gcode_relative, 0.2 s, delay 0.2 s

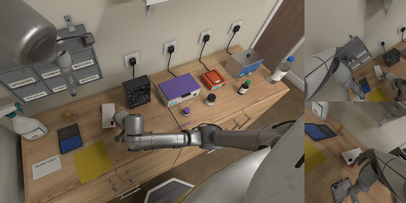R 530 130 65, 1 1 -100, 98 20 1, 83, tips 11 2 134, 26 101 135, 6 100 136, -11 43 71. L 515 223 525, 0 0 -100, -100 0 0, 104, tips 9 10 133, 25 -112 135, 6 -113 135, -11 -113 131. Camera 132 166 882, 49 -25 -84, -43 -90 2

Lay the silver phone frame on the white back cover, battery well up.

T1 G91 G1 X-15.8 Y-12.2 Z-2.3 A0.2 B0.3 C-13.0 S82.7
